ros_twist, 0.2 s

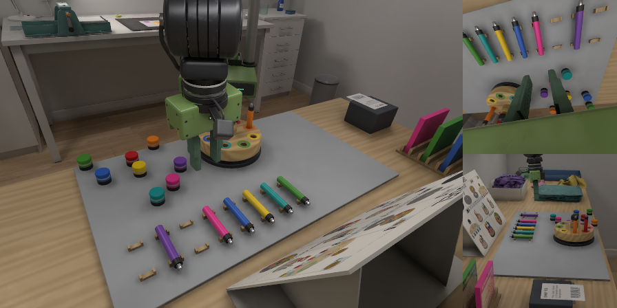R 982 60 138, -9 1 -100, 61 -79 -6, 31. Base. Camera 1386 93 442, -82 3 -57, -1 100 6

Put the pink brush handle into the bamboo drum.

twist: {linear: {x: 0.125, y: 0.078, z: -0.157}, angular: {x: -0.40, y: 0.37, z: -0.16}}
gripper: {position: 0.033}
cmd_vel: {linear: {x: 0.000, y: 0.000}, angular: {z: 0.00}}
